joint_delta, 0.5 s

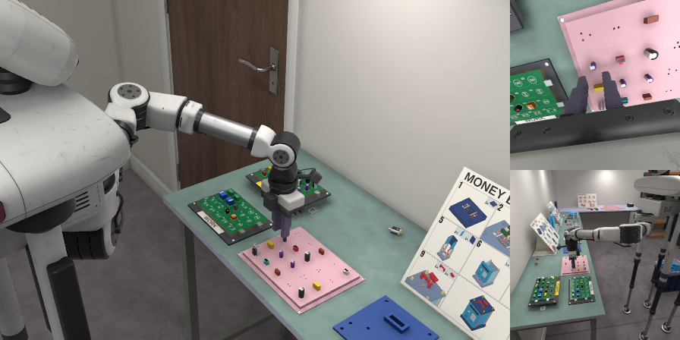R joints -48 103 100 108 81 77 -49, 717 -41 55, 0 0 -100, -15 -99 0, 23. Torso joints 600. Base. Camera -142 -839 953, 59 61 -53, 72 -69 1

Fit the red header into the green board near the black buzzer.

R564483509476514498457500 B500500500
